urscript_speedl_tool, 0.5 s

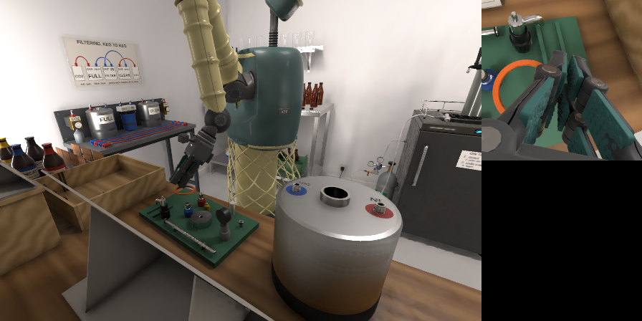R -202 321 626, -55 78 -30, -43 5 90, 4. Camera 1219, 0 38 93, 100 1 0

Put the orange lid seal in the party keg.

speedl(in_tool([0.020, -0.177, -0.140, 0.35, -0.06, -0.55]), a=5)
rq_move(255)
